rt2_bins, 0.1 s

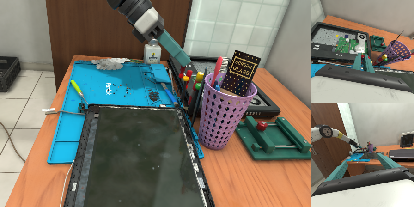R 562 -24 256, 30 95 -7, 95 -30 1, 110. L 765 739 122, 65 42 -63, 60 -79 10, 11. Camera 1041 243 343, -48 69 -54, 77 62 12

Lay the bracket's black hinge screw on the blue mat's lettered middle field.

0 128 128 128 128 128 128 0 129 128 127 128 128 128 255
